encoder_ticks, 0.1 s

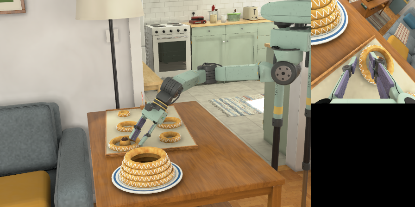R joints 61 85 -86 95 -122 62 11, 910 -134 51, 65 -4 -76, 35 -87 35, 33. Torso joints 618. Base. Camera 1523 1100 614, -47 -83 -29, -86 51 -5
2740,3010,1066,3129,665,2754,2172,33,618,0,0,2048

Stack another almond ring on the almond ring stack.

2724,2997,1057,3100,653,2735,2164,33,618,0,0,2048
